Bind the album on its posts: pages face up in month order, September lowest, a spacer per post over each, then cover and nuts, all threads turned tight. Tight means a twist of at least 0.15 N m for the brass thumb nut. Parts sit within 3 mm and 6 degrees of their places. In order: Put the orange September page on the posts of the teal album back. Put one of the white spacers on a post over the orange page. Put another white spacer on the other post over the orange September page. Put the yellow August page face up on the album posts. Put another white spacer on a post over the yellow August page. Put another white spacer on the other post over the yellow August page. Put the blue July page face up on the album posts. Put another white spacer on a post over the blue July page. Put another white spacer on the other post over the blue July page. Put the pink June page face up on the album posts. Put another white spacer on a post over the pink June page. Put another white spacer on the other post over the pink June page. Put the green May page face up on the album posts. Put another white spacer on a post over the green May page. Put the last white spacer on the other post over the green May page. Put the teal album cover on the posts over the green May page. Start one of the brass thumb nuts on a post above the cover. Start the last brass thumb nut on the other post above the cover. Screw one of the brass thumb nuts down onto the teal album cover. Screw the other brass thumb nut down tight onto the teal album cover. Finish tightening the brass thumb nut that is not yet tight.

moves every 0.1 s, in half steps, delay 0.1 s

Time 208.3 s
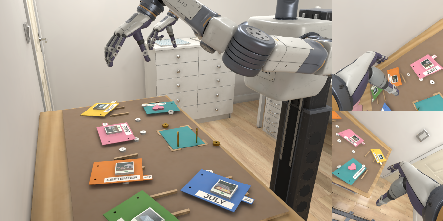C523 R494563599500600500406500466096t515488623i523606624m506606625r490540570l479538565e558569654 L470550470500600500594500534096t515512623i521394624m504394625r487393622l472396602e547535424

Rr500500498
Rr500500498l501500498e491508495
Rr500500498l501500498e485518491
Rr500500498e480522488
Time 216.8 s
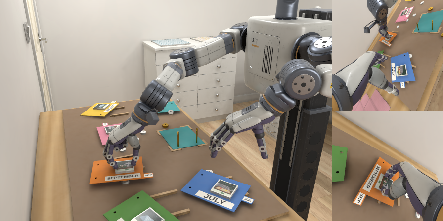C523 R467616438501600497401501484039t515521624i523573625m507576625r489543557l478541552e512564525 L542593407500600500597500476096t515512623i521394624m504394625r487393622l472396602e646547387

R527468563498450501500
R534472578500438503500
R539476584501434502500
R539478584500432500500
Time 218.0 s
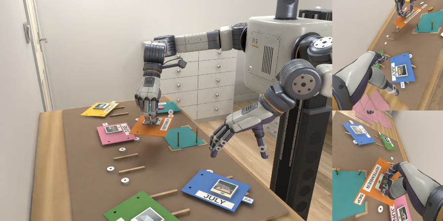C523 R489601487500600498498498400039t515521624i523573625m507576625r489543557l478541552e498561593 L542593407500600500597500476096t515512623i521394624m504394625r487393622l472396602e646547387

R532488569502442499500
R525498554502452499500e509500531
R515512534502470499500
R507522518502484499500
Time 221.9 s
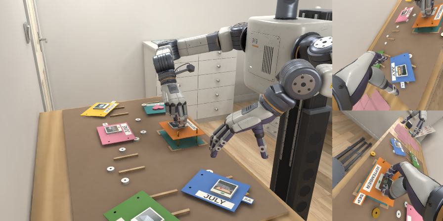C523 R508614495501600498533498406039t515521624i523573625m507576625r489543557l478541552e501569600 L542593407500600500597500476096t515512623i521394624m504394625r487393622l472396602e646547387

R500522500
R500524500
R500524500
R500522500
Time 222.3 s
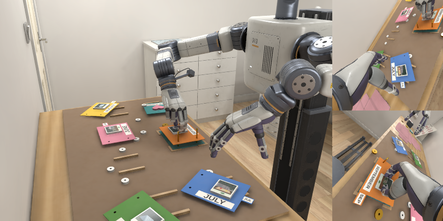C523 R508619495501600498533498406039t515521624i523573625m507576625r489543557l478541552e502571600 L542593407500600500597500476096t515512623i521394624m504394625r487393622l472396602e646547387

R500518500
R500512500
R500506500
Rr500500499l500500499
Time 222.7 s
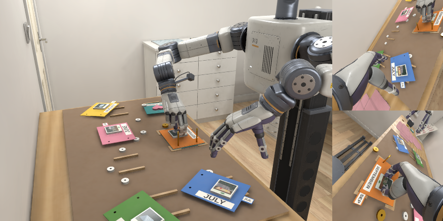C523 R508621495501600498533498406039t514521624i523573625m507576625r489543557l478541552e502572600 L542593407500600500597500476096t515512623i521394624m504394625r487393622l472396602e646547387

Rt501508499i500498500m499495499r500499501l500500501
Rt501499500i500503500m500501499r500498504l500500503
Rt501493500i500507500m500505500r500498508l501497506
Rt501491500i501508500m500505500r500499504l501498506
Rt501490500r500500502
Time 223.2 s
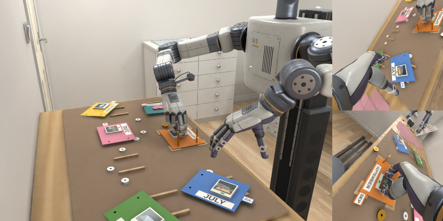C523 R508621495501600498533498406047t515518624i523579625m506580625r490541563l478539557e502572599 L542593407500600500597500476096t515512623i521394624m504394625r487393622l472396602e646547387

Rt500491501i500502500r500500502
Rt500497501l501500502
Rt500501500r500500502
Rt500503500r500500502
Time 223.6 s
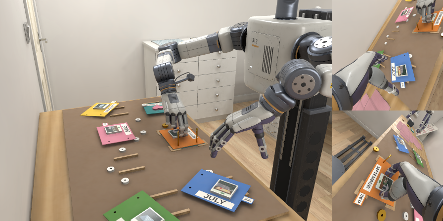C523 R508622495501600498533498406054t515512624i524581625m506581625r490541566l479539560e502572600 L542593407500600500597500476096t515512623i521394624m504394625r487393622l472396602e646547387

hold
hold
R500482500t500498500i500502500m500503500
R500462500
R500446500m500502500
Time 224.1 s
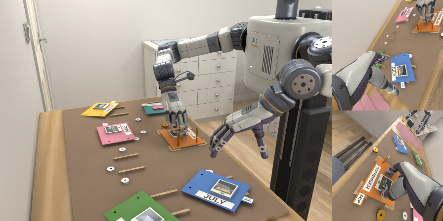C523 R508618495501600498533498406056t515511624i524582625m506583625r490541566l479539560e502571600 L542593407500600500597500476096t515512623i521394624m504394625r487393622l472396602e646547387

R500442500
R500448500
R500464500
R500482500
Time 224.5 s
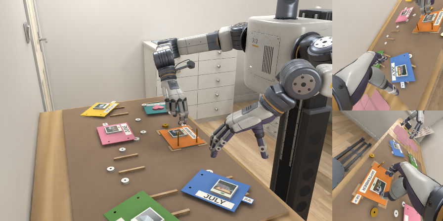C523 R508608496501600498533498406057t515511624i524583625m506583625r490541566l479539560e501566600 L542593407500600500597500476096t515512623i521394624m504394625r487393622l472396602e646547387

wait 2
R500500500
Ri500501500
Rt500497501i499504501m499495499
Rt500490501i497511501m499482490
Rt500483500i494517500m499464469
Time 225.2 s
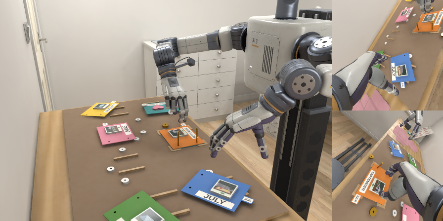C523 R508607495501600498533498406061t515507625i522588626m506576622r490541566l479539560e500566599 L542593407500600500597500476096t515512623i521394624m504394625r487393622l472396602e646547387

Rt500482498i494517498m500469460
Rt500487497i495511497m501482463
Rt500494498
hold
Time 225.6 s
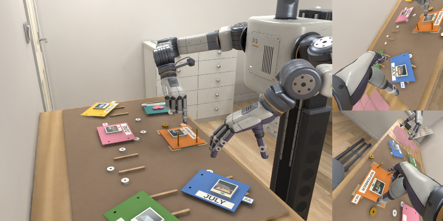C523 R508607495501600498533498406070t515489623i516604624m506545580r490541566l479539560e500566599 L542593407500600500597500476096t515512623i521394624m504394625r487393622l472396602e646547387

Rm500499497
hold
Rm500500499
R500500503t500508502i499496501
R489502522t500516500i499488501
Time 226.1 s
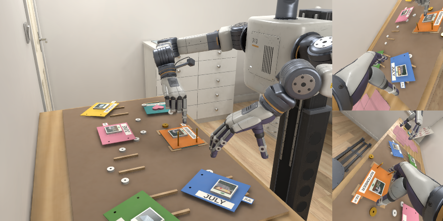C523 R508607496501600498533498406070t515488623i515604624m506543575r490541566l479539560e501566600 L542593407500600500597500476096t515512623i521394624m504394625r487393622l472396602e646547387

R475502546t500516498i500488501
R459504571t500512493i500492498e523490561
R449506590502498499500t500511487i500492490
R445506598t501510486i501489483
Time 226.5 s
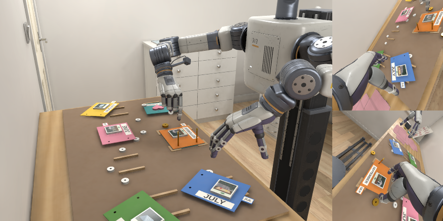C523 R501608509501600498533498406041t515509617i515587623m506544574r490541566l479539560e505565611 L542593407500600500597500476096t515512623i521394624m504394625r487393622l472396602e646547387

R445506601503500500500t501512489i501490484
R445506601t500505494i501490491
R446506599t500502498i500497498
R446508599t501504500i501495500e536484551
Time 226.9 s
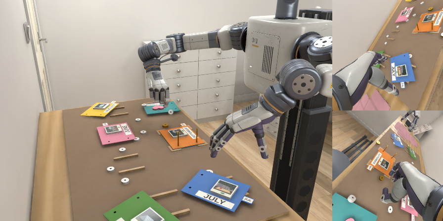C523 R490609528501600499533499406025t516519606i516575608m506544574r490541566l479539560e514564625 L542593407500600500597500476096t515512623i521394624m504394625r487393622l472396602e646547387

R445508601503498500500t500503500i500499500m500500499r500500499l500500499
R443506599t500502500i500497500m500500499r500499500
R444506596i500498499
R449512590t501503499i501494498m500500498r500500498l500500498
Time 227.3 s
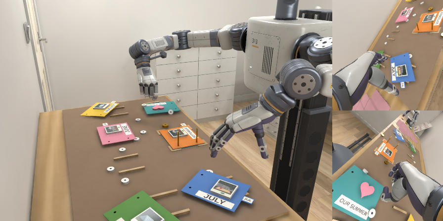C523 R477610551501600500534500406021t516522606i517572608m506544574r490540566l479539559e520561633 L542593407499600500597500476096t515512623i521394624m504394625r487393622l472396602e646548387

R459518577t500499500i500498500m500500501r500501500l500500501
R472524551t500503499i500497499m500500499r500501499l500500499
R487528523t500500501i499503501m500500502r500500501l500500501
R497520505m500500501
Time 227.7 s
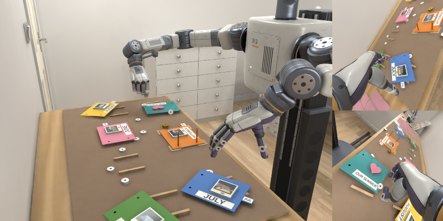C523 R471615563501600500534500406017t516524606i517569607m506544573r490541565l478539559e522562635 L542593407500600500597500476096t515512623i521394624m504394625r487393622l472396602e646548387

R500508500501500502500
hold
R500500500l501500500
hold
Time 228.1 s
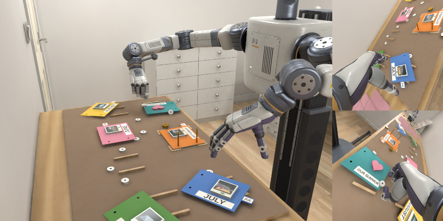C523 R471616563500600501534501406019t517523607i517571608m506543574r490540566l479539559e522562635 L542593407500600500597500476096t515512623i521394624m504394625r487393622l472396602e646548387

hold
hold
R499520498
R499540498
R499546498e494508492
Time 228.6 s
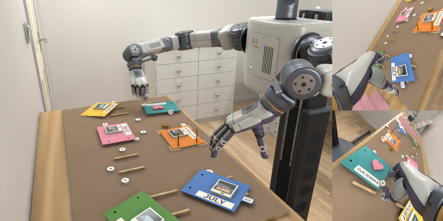C523 R471621563500600501534500406020t517523607i517571608m506543574r490540566l479539559e522564634 L542593407500600500597500476096t515512623i521394624m504394625r487393622l472396602e646548387

R499538498
R500530500
R501520502
R500508500
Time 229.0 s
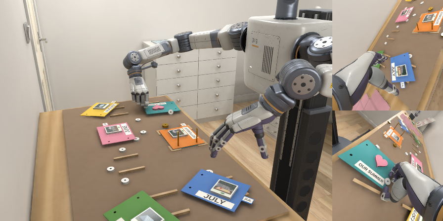C523 R471626563500600501534500406019t517523607i517571607m506543574r490540566l479539559e521565633 L542593407500600500597500476096t515512623i521394624m504394625r487393622l472396602e646547387

hold
R500504500t501505500i501496501
hold
Ri501496501
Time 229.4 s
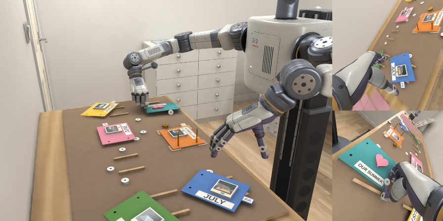C523 R471626562500600500534500406015t517526607i517569607m506543574r490540566l479539559e521565633 L542593407500600500597500476096t515512623i521394624m504394625r487393622l472396602e646547387

Ri500495500
Rt500501499i500495500
Rt500502499i500495500
Rt500503500i501496501
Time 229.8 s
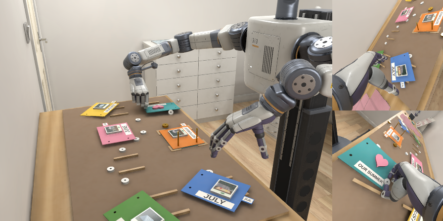C523 R471626563500600500534500406010t518529606i518564607m506543574r490540566l479539559e521565633 L542593407500600500597500476096t515512623i521394624m504394625r487393622l472396602e646547387

Rt500503500i500496500
Ri500496500
Rt500500499i500499499
Rt500502498i500497498m500500498r500500498l500500499
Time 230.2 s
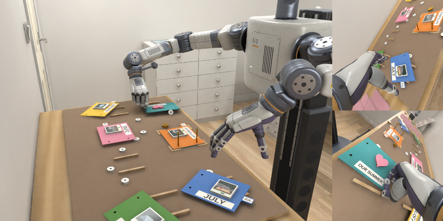C523 R471626563500600500534500406008t517530606i518562607m506543574r490540566l479539559e521565633 L542593407500600500597500476096t515512623i521394624m504394625r487393622l472396602e646547387

Ri501497498m500500497r500500497l500500497
Rt501503499i501496499m500500497
Ri501495499m500500497r500500497l501500497
Rt500504499m500500497r500500497
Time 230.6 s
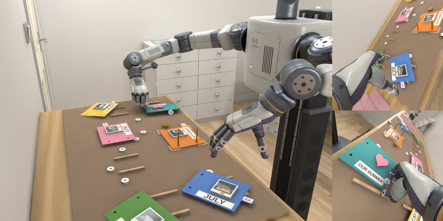C523 R471626563500600500534500406007t518531606i518562608m506544570r490540562l479539556e521565633 L542593407500600500597500476096t515512623i521394624m504394625r487393622l472396602e646547387

Ri501494498m500500497l501501498
Rt500504498m500500497r500500497l500501498
R500502500
R500492500t500503498i500495498m500500497r500501497l500500498
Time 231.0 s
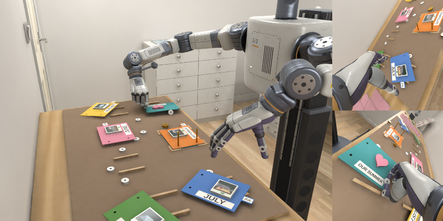C523 R471626563500600501534501406007t518531606i518562608m506544567r490540559l479540554e521565633 L542593407500600500597500476096t515512623i521394624m504394625r487393622l472396602e646547387

R503480498m500500497l500501498
R510468484
R521468465t500502499m500501499r500501499
R536472443r500502499
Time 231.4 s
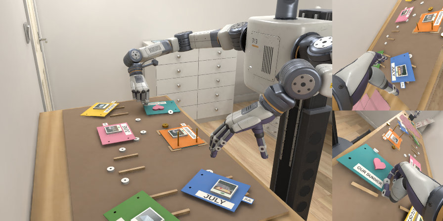C523 R473621559500600501534501406007t518531606i518562608m506544564r490541557l478541552e521564634 L542593407500600500597500476096t515512623i521394624m504394625r487393622l472396602e646547387

R548478423i501496498
R554480411r500501500e482502481
R557482408e475502472
R556484409m500500501l500500501e473502470
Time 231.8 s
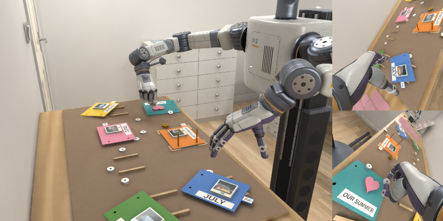C523 R485616539500600501534501406007t518531607i518562608m506545564r490543557l478541552e518564630 L542593407500600500597500476096t515512623i521394624m504394625r487393622l472396602e646547387

R556486409e470506463
R554484411497498500500e468508457
R557484411e467508452
R557484411e465504446
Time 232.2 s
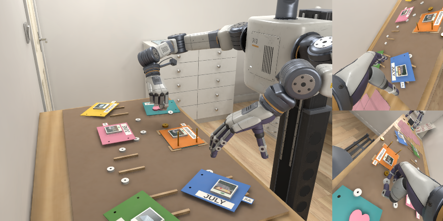C523 R497613520500600500535500406007t518531607i518562608m506545565r490543557l478541553e511566621 L542593407500600500597500476096t515512623i521394624m504394625r487393622l472396602e646547387

R557484411
R556484409
R556486409
R556484409
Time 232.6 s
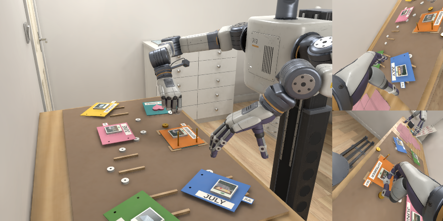C523 R509610501500600500535500406007t518531607i518562608m506545565r490543557l478541553e503567606 L542593407500600500597500476096t515512623i521394624m504394625r487393622l472396602e646547387

R555484412e470494414
R555486412
R550490419
R540502435
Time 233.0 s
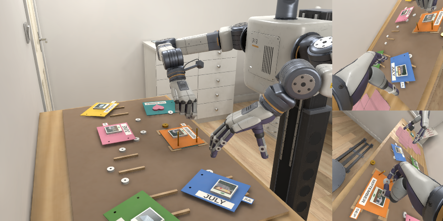C523 R520607483500600500535500406007t518531607i518562608m506545565r490543557l478541553e497566588 L542593407500600500597500476096t515512623i521394624m504394625r487393622l472396602e646547387

R531512452
R516520475
R505522493
R500516500
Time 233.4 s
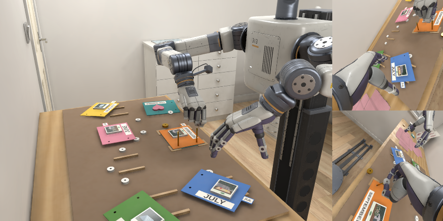C523 R523611478500600500535500406007t518531607i518562608m506545565r490543557l478541553e497568581 L542593407500600500597500476096t515512623i521394624m504394625r487393622l472396602e646547387

hold
R500502500
hold
hold
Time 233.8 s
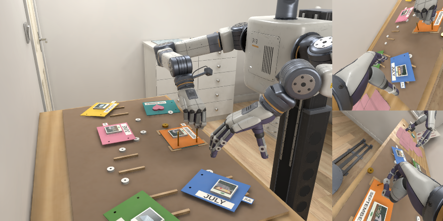C523 R523612479500600500535500406007t518531607i518562608m506545565r490543557l478541553e497569581 L542593407500600500597500476096t515512623i521394624m504394625r487393622l472396602e646547387

hold
R498504501
R498508501
R500512500
R499514498
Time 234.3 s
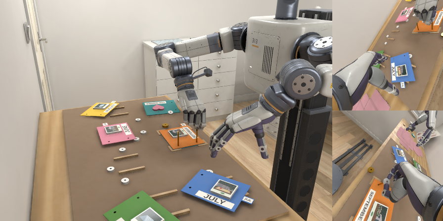C523 R523613479500600500535500406007t518531607i518562608m506545565r490543557l478541553e497570581 L542593407500600500597500476096t515512623i521394624m504394625r487393622l472396602e646547387

R500520500
R500526500
R500532500
R500544500
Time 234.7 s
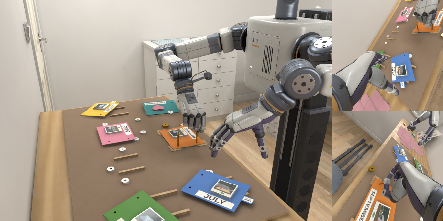C523 R523617479500600499535499406007t518531605i518562607m506545565r490543557l478541553e498572581 L542593407499600500597500476096t515512623i521394624m504394625r487393622l472396602e646547387

R499550498t499501500r500500501
R499540498
R500530500
R500522500e502504499
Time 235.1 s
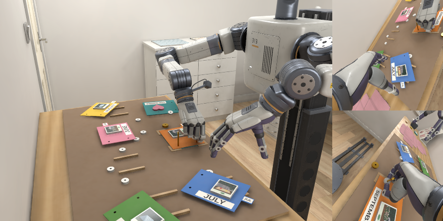C523 R523626479500600500535500406007t517531606i518562608m506545565r490543558l478541553e499576581 L542593407500600500597500476096t515512623i521394624m504394625r487393622l472396602e646547387

R499512498
hold
hold
Ri500496498
